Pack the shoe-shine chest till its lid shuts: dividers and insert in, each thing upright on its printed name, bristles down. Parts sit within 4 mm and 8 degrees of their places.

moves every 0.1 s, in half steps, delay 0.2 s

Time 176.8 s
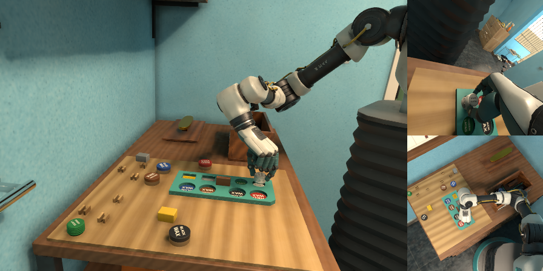C520 R544594425500600501577500437017t515524624i515568625m507545563r490543556l478542550e574550496

R500506503
R501508502500498503500
R502508499
R502510499500500500500
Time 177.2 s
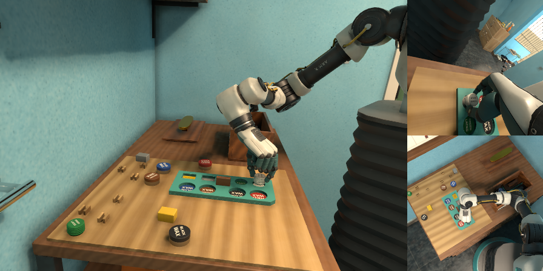C520 R543595425500600501578501437017t516525624i515568625m507545563r490543556l478542550e575550496

R502510499
R502506499
hold
hold
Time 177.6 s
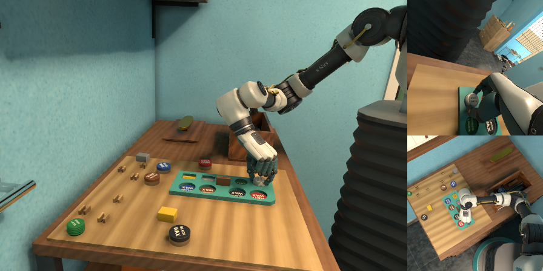C520 R544598425500600500578501437017t516525624i515568625m507545563r490543556l478542550e576551495

Rt500507498i501492498
Rt500502500i500497500
Rt500499500i500501500
Rt500497500i500503500
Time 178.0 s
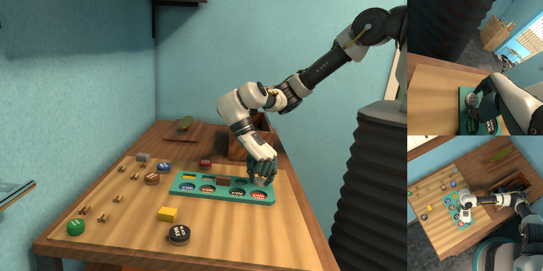C520 R543598425500600500578501437017t516524624i515568625m507545563r490543556l478542550e576552495

Rt500497500i500504500
hold
Ri500502500m500499504r500498502l500499501
Rm500499506r500498506l501498505
